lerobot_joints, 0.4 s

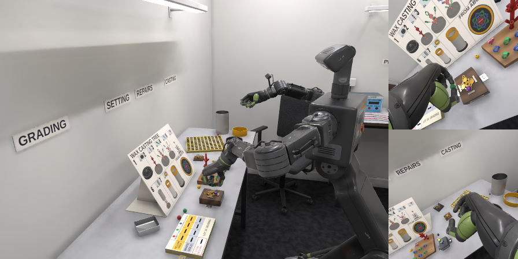R joints 79 56 -64 125 52 -60 114, 509 -97 319, 28 77 -57, 94 -35 -1, 8, tips 18 30 106, 18 64 107, 6 43 74, -10 40 66, -21 39 59. L joints 80 86 -98 129 41 -66 76, 397 382 81, -2 4 -100, -93 -36 1, 2, tips 18 -34 106, 19 -58 108, 6 -44 66, -10 -42 58, -22 -40 53. Torso joints 452. Base. Camera -196 1240 697, 59 -74 -32, -79 -61 -3
{"right_j1.pos": 78.9, "right_j2.pos": 55.7, "right_j3.pos": -63.8, "right_j4.pos": 125.3, "right_j5.pos": 51.9, "right_j6.pos": -60.4, "right_j7.pos": 114.4, "right_grip.pos": 8, "right_thumb_x.pos": 17.8, "right_thumb_y.pos": 30.3, "right_thumb_z.pos": 106.3, "right_index_x.pos": 17.9, "right_index_y.pos": 63.7, "right_index_z.pos": 107.5, "right_middle_x.pos": 5.9, "right_middle_y.pos": 43.1, "right_middle_z.pos": 73.7, "right_ring_x.pos": -9.8, "right_ring_y.pos": 40.4, "right_ring_z.pos": 66.1, "right_little_x.pos": -21.3, "right_little_y.pos": 39.4, "right_little_z.pos": 59.3, "left_j1.pos": 80.4, "left_j2.pos": 86.2, "left_j3.pos": -98.5, "left_j4.pos": 128.7, "left_j5.pos": 40.6, "left_j6.pos": -66.3, "left_j7.pos": 76.5, "left_grip.pos": 3, "left_thumb_x.pos": 17.8, "left_thumb_y.pos": -33.5, "left_thumb_z.pos": 106.1, "left_index_x.pos": 18.7, "left_index_y.pos": -58.1, "left_index_z.pos": 108.1, "left_middle_x.pos": 6.3, "left_middle_y.pos": -43.8, "left_middle_z.pos": 66.0, "left_ring_x.pos": -10.1, "left_ring_y.pos": -42.0, "left_ring_z.pos": 58.5, "left_little_x.pos": -21.6, "left_little_y.pos": -40.3, "left_little_z.pos": 53.4, "t1.pos": 452.0, "forward.pos": 0.0, "left.pos": 0.0, "turn_left.pos": 0.0}

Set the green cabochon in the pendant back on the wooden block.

{"right_j1.pos": 78.9, "right_j2.pos": 55.7, "right_j3.pos": -63.8, "right_j4.pos": 125.3, "right_j5.pos": 51.9, "right_j6.pos": -60.4, "right_j7.pos": 114.4, "right_grip.pos": 8, "right_thumb_x.pos": 17.7, "right_thumb_y.pos": 30.3, "right_thumb_z.pos": 106.3, "right_index_x.pos": 17.8, "right_index_y.pos": 63.4, "right_index_z.pos": 107.4, "right_middle_x.pos": 5.8, "right_middle_y.pos": 43.3, "right_middle_z.pos": 74.0, "right_ring_x.pos": -9.8, "right_ring_y.pos": 40.5, "right_ring_z.pos": 66.2, "right_little_x.pos": -21.1, "right_little_y.pos": 39.3, "right_little_z.pos": 59.3, "left_j1.pos": 77.5, "left_j2.pos": 84.2, "left_j3.pos": -100.0, "left_j4.pos": 126.3, "left_j5.pos": 36.8, "left_j6.pos": -63.7, "left_j7.pos": 79.3, "left_grip.pos": 0, "left_thumb_x.pos": 17.8, "left_thumb_y.pos": -35.0, "left_thumb_z.pos": 105.2, "left_index_x.pos": 18.6, "left_index_y.pos": -55.2, "left_index_z.pos": 107.2, "left_middle_x.pos": 6.3, "left_middle_y.pos": -43.9, "left_middle_z.pos": 65.9, "left_ring_x.pos": -10.2, "left_ring_y.pos": -42.2, "left_ring_z.pos": 58.2, "left_little_x.pos": -21.1, "left_little_y.pos": -40.2, "left_little_z.pos": 53.4, "t1.pos": 452.0, "forward.pos": 0.0, "left.pos": 0.0, "turn_left.pos": 0.0}
